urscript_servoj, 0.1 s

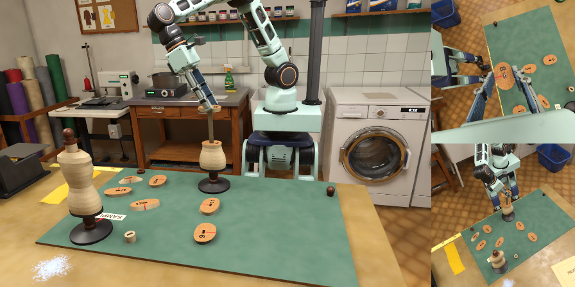R joints 55 26 21 85 14 87 -126, 433 -202 303, 0 47 -88, 100 -1 0, 48. Torso joints 428. Base. Camera 1316 48 517, -90 -24 -36, -24 97 -5
servoj([0.9564, 0.4494, 0.3668, 1.4847, 0.2430, 1.5173, -2.2065])
rq_move(167)
set_torso([0.428])
set_base([0.000, 0.000, 0.0000])

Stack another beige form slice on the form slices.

servoj([0.9563, 0.4531, 0.3662, 1.4912, 0.2421, 1.5082, -2.2090])
rq_move(185)
set_base([0.000, 0.000, 0.0002])
